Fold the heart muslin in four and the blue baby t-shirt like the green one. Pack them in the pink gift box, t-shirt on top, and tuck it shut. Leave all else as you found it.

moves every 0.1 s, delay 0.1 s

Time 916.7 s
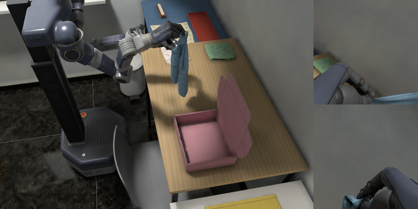C551 R523680496584547528545412514000t513538624i525549625m506553626r490543556l478542551e452747506 L522719519574523437434510426000t513459625i524454624m506449626r490457556l478458551e392736533

L495492507510500498500
R497500501500500501500 L495491507510500497500
R497500501501499501500 L495490508511500497500
R497499501 L495491508512499497500
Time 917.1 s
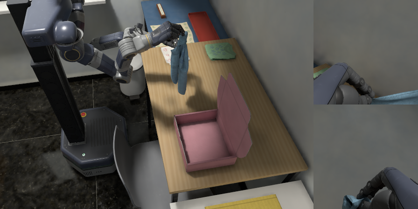C551 R522681496583547529545412514000t513538624i525549625m506553626r490543556l478542551e452747506 L520716521575530441434523428000t512458624i524455624m506450626r490457556l478458551e393739535

R497500501501500500500 L495490508512499497500
R497500501501500500500 L495490508512500497500
R497500502501499501500 L494490509512500497500
R497499502 L494490508513500497500
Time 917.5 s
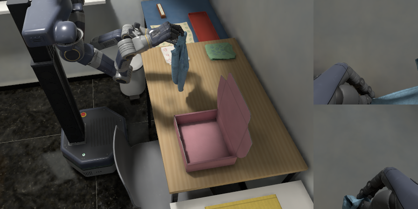C551 R521681496583547531546412512000t513538624i525549625m506553626r490543556l478542551e452747506 L519712525576537447436538434000t512458624i523455624m506450626r490457556l478458551e393741537

R496499501501499500500 L494489508513500497500
R496500501501499500500 L495489508513500497500
L495489508513499497500
R497500502501499501500 L494490508513499497500
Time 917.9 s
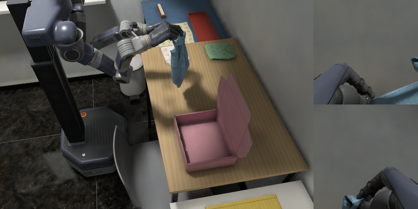C551 R521681497582548533546412512000t513538624i525549625m506553626r490543556l478542551e452747506 L517708528578544456438553443000t512458624i523456624m506449626r490457556l478458551e395744540

R496500502 L494490508513500497500
R496499502501500500500 L494490507513500497500
R497500502501500500500 L495490507513500497500t508463476
R497500501501499501500 L495490507512500497500t508464477
